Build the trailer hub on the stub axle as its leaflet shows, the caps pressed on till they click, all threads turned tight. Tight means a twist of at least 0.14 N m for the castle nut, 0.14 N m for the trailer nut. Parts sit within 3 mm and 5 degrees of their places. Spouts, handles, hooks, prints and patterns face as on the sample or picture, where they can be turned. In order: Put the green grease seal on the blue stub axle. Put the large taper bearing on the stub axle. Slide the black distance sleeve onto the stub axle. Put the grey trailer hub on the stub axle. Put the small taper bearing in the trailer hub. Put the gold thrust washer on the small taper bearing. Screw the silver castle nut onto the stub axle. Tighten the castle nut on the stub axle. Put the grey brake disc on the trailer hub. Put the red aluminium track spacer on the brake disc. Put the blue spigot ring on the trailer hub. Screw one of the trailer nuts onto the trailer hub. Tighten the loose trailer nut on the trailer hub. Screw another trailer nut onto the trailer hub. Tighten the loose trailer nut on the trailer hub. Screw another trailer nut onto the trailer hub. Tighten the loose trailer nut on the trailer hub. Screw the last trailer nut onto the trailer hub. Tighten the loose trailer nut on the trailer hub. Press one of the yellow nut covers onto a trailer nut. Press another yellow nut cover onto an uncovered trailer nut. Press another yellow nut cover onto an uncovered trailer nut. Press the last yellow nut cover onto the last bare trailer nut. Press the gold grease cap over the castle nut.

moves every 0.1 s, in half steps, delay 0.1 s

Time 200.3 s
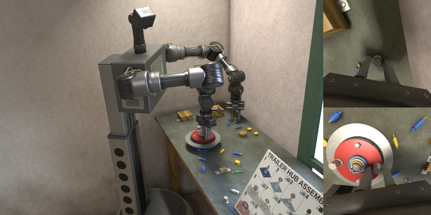C525 R547722611500600500569500427027e549615563 L604740687500600500596500472034e577633728

R498500499500378500500e500502500
R498500499500378500500
R500500500500380500500e501498496
R500500500500378500500e500504500
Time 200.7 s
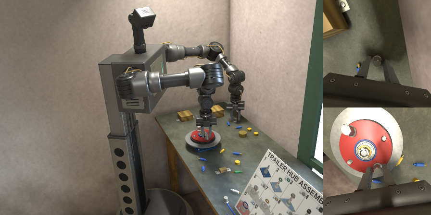C525 R547722611500600500600500506027e549615563 L604740687500600500596500472034e577633728

R500500500500378500500
R500500500500386500500e500504500
R500498500500426500500
R500498500502470501483
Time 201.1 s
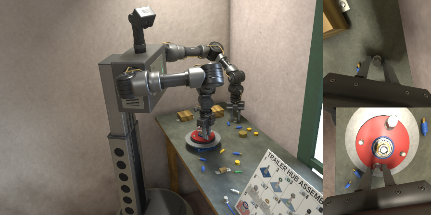C525 R547722611500600500565500576027e549615563 L604740687500600500596500472034e577633728

R498500499e499508494
R498500499500508500500
R500500500500548500500
R500500500500592500500
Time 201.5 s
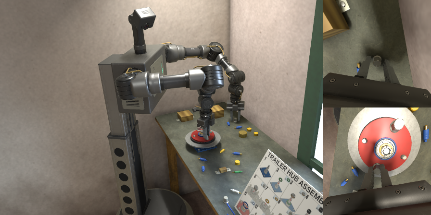C525 R547722611500600500564500577017e549616562 L604740687500600500596500472034e577634728

R500500500500618500500
R500500500500622500493
R498500499499622502500
R498500499499624502500
